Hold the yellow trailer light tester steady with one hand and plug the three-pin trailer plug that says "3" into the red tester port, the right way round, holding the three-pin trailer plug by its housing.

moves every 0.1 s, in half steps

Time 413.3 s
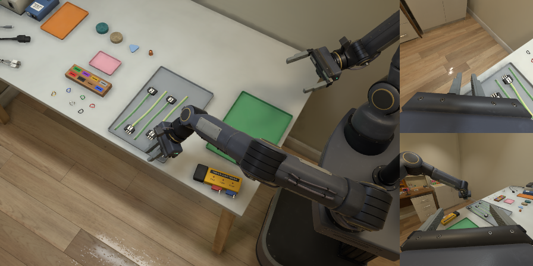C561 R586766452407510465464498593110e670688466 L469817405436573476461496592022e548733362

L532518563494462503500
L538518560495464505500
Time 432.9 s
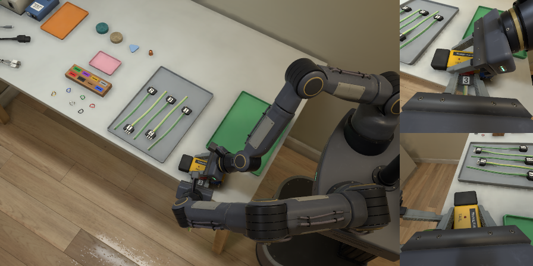C561 R507833403430567522530500595055e584735427 L514833389522567571596500471034e548735325

L500498496
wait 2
R504500503 L500498498
R504498501 L502498502498500500510
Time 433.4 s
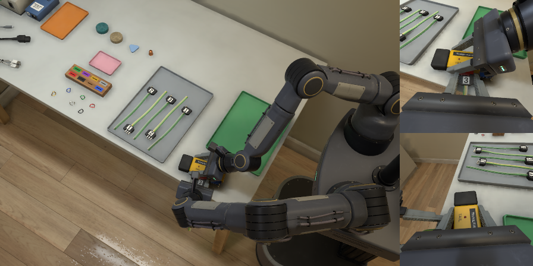C561 R507833403430567522530500595055e584735427 L514833389522567571596499471034e548735325

L502498502500500500507
hold
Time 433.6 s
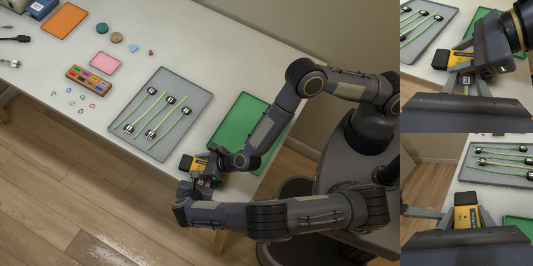C561 R507833403430567522530499595055e584735427 L514833389522567571596499471043e548734325

R502498500
L502500500
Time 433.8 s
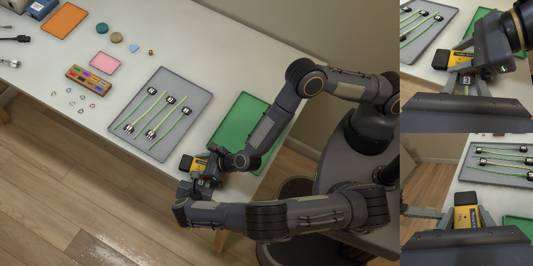C561 R507833403430568522530499595055e584735427 L514833389522567571596500471041e548735325

L499498494508500499500
L499498488518500496500
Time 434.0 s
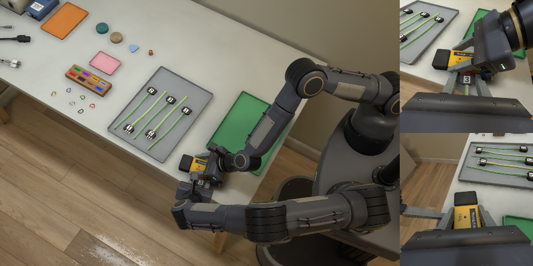C561 R507833403430568522530499595055e584735427 L513833389522565572596500471041e548736324

L496498482523502493500
L496496484523502493500
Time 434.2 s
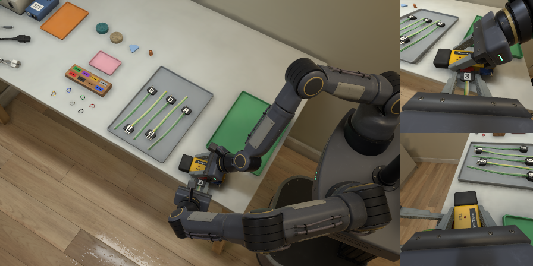C561 R507833403430568522530499595055e584735427 L512833386525556579595500470041e547740320

L498496484523500493500
L498496486521500493500
